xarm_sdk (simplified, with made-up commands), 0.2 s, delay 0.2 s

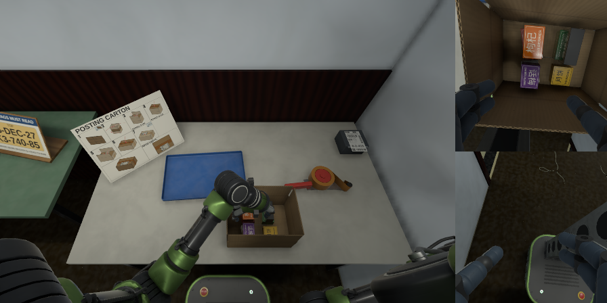R -37 -286 115, -59 2 -81, -19 97 15, 67, tips 0 -43 145, 12 41 146, -12 41 147. L 352 -85 215, 0 -1 -100, 1 -100 1, 87, tips 0 53 145, 12 -51 146, -12 -52 147. Base. Head 0 55. Camera 103 -2 959, 57 0 -82, 0 -100 0
right.set_servo_cartesian([-37.1, -286.4, 114.7, 169.4, -34.4, -163.1])
right.set_gripper_position(455)
right.move_thumb(0.0, -43.3, 145.3)
right.move_index(11.5, 41.2, 146.2)
right.move_middle(-11.5, 41.4, 146.7)
left.set_servo_cartesian([351.9, -85.0, 215.0, 179.5, 0.2, 0.5])
left.set_gripper_position(589)
left.move_thumb(0.0, 52.6, 145.4)
left.move_index(11.5, -51.5, 146.4)
left.move_middle(-11.5, -52.1, 146.5)
base.move(0.0, 0.0, 0.0)
head.move(0.1, 55.0)

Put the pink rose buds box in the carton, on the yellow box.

right.set_servo_cartesian([-36.6, -286.2, 114.8, 169.4, -34.5, -163.2])
right.set_gripper_position(461)
right.move_thumb(0.0, -43.4, 145.2)
right.move_index(11.5, 41.5, 146.2)
right.move_middle(-11.5, 41.7, 146.7)
left.set_servo_cartesian([441.1, -70.2, 249.9, 179.8, -0.2, -2.2])
left.set_gripper_position(591)
left.move_thumb(0.0, 52.1, 145.3)
left.move_index(11.5, -51.8, 146.1)
left.move_middle(-11.5, -52.2, 146.1)
base.move(-0.1, -0.1, 0.0)
